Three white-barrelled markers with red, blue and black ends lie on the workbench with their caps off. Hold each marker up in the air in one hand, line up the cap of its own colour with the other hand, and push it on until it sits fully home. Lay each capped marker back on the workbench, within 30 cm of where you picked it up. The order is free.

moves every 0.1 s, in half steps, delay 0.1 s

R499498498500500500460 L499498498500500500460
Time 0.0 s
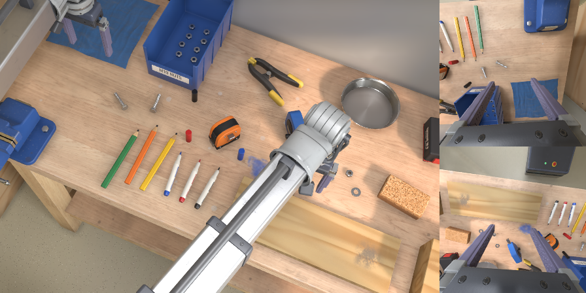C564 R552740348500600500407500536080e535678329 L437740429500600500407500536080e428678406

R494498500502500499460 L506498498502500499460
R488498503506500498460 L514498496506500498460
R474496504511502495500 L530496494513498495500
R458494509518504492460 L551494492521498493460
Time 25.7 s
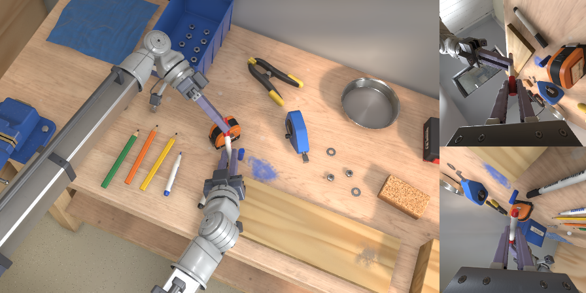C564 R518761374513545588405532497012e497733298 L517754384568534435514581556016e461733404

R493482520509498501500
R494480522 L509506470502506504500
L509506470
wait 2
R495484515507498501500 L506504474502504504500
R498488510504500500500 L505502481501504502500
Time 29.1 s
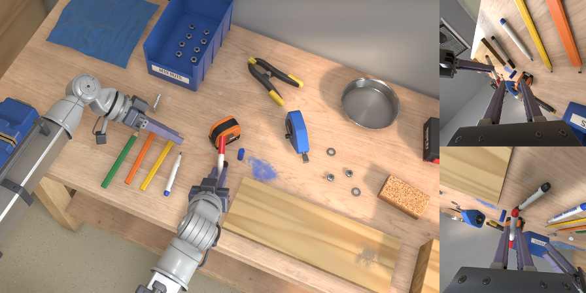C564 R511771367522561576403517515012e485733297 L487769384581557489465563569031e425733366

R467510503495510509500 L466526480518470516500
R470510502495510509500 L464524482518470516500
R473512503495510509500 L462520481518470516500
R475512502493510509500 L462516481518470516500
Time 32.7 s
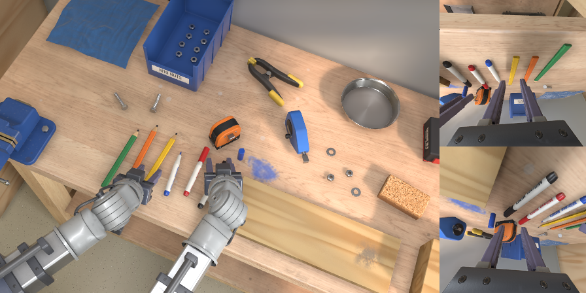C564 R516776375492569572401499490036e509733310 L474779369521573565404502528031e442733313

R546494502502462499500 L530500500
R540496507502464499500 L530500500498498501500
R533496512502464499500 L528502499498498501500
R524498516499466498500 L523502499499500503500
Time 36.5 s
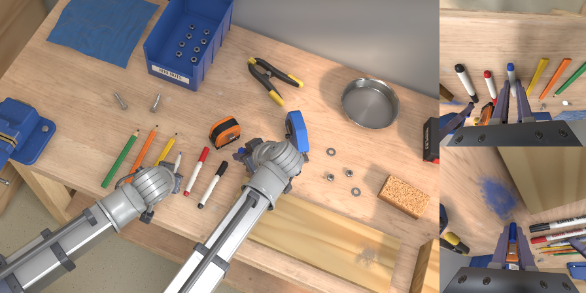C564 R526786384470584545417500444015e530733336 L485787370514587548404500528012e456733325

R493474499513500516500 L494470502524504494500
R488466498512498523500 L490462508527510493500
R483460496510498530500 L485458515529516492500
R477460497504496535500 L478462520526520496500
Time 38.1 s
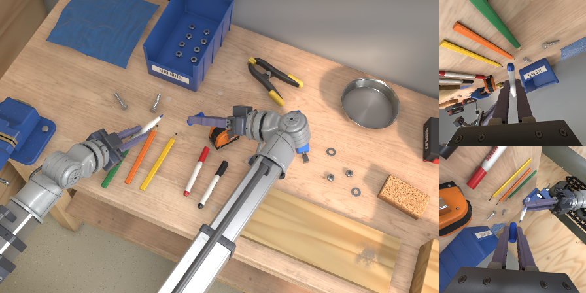C564 R492756396411536527455424453015e534733358 L465766391558553562442473577012e416733331

R437466541482494520500 L483480527516524502500
R450478525488496514500 L495482519511516500500
R465490510 L503486512506510498500
R485496500 L506492504504504498500
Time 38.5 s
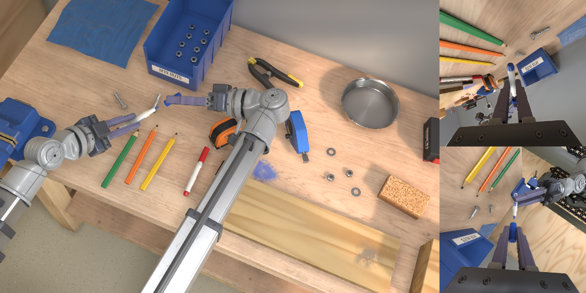C564 R481752402407529522464416459015e527733367 L464763396566548558452467581012e411733337

R495498498500500500500
hold
R500498500
hold
R498498496 L500496500
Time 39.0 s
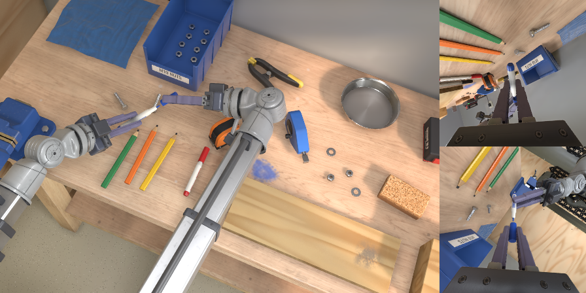C564 R481751402407529521464416459015e527733367 L464763396566548558452466581012e411733337

R496500495 L503496501
R493502494501500497500 L505494502501500497500
R491502495 L510492502
R490504496501500497500 L510492502500500496500
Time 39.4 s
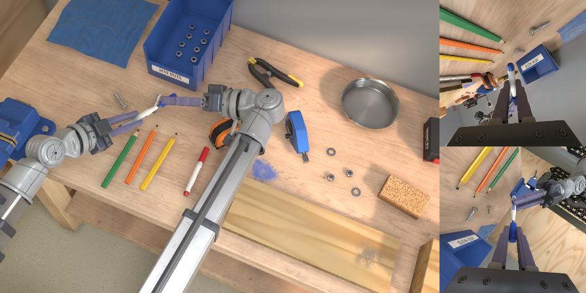C564 R480752402407530522463417458015e526733366 L465762396567547558452467581012e412733337

R487506495500500496500 L512492504500500496500
R487506495500500496500 L512490504
R485504495500498496500 L512490504503502497500
R485504495 L512490504502502495500
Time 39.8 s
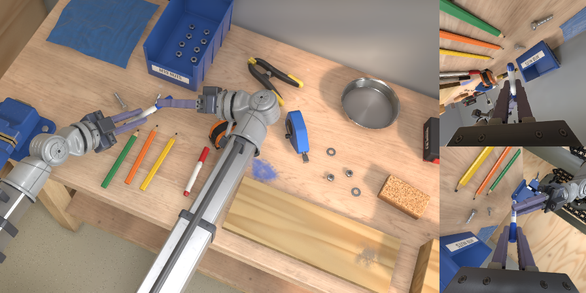C564 R477753401408533522461418458015e523733365 L468761397568545558452467581012e413733338

R482504494499498498500 L515488505
R479506491498496496500 L519484505504502494500
R475504491 L522482506
R472506490497496497500 L522482506503502492500
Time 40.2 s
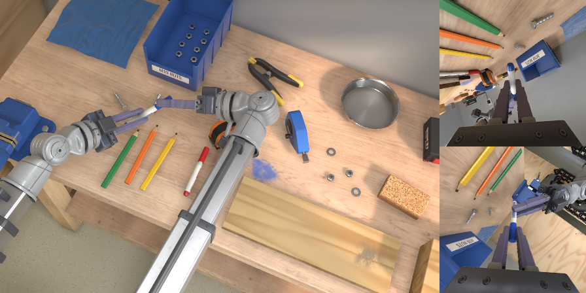C564 R478754401408533522460419458015e523733365 L468761397568545558452467581012e414733338

hold
R470506491497494497500
hold
hold
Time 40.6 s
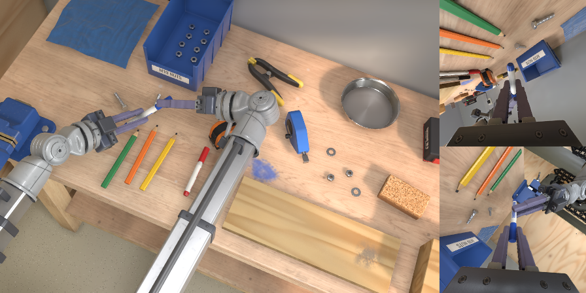C564 R477754401408533522460418458015e523733365 L468761397568545558452468581012e414733338

hold
R477504492 L518484506
R484502494499496498500 L512488504502502495500
R490498496500498500500 L505492502503500497500
R496496495 L499496498502500499500
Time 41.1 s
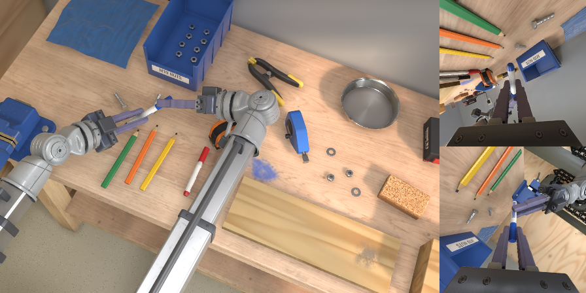C564 R477754401408533522461418458015e523733365 L468761397568545558451468581012e414733338

R499496498499500503500 L497498499
R502496499 L496500500500500500500
hold
hold
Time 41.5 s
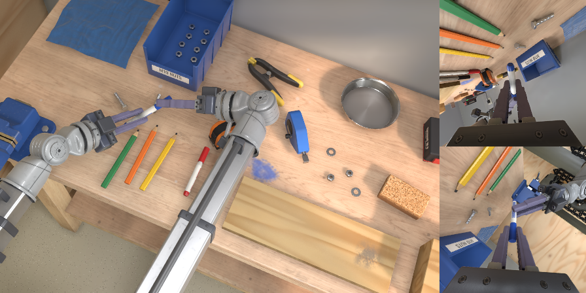C564 R477754401408533522461418458015e523733365 L468761397568545558452468581012e413733338

R504494498501498502513
hold
hold
R504496498
hold
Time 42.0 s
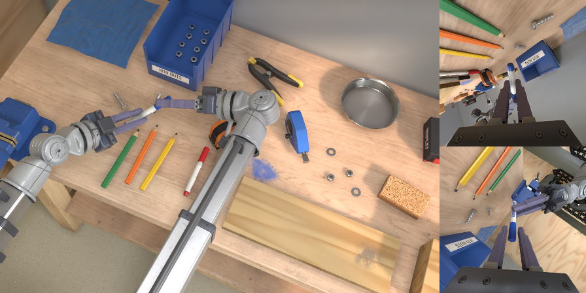C564 R478753401408532521461418458028e523733365 L467761397568545558451468581012e413733338

hold
R504494500499500503512 L494502496501500502500
R514490503500500504500 L485506491499498503500
R531486507499500507500 L479514485493492505500
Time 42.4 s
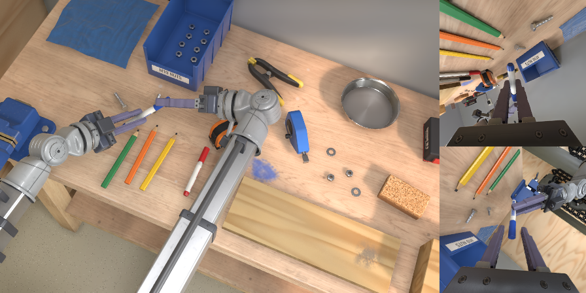C564 R479752401407531521463417458040e525733366 L466762396567546558452467581012e413733337

R548480511499500509500 L473522477487484505500
R552478511500500511500 L481526469483478505500
R548482506499500509500 L494526466481472501500
R535484505499500507500 L511524465480468500500
